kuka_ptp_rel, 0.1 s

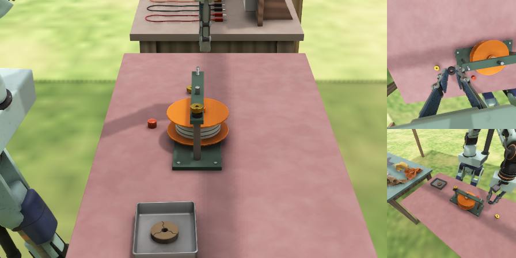R joints -40 46 5 70 -4 64 37, 474 422 197, 0 1 -100, 15 -99 -1, 23. Torso joints 395. Base. Camera 570 -1074 805, -7 86 -50, 100 8 -1

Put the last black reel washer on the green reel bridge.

PTP_REL {A1 1.12, A2 -1.65, A3 0.90, A4 2.95, A5 -0.73, A6 -1.39, A7 -4.15}
GRIP(0.2)
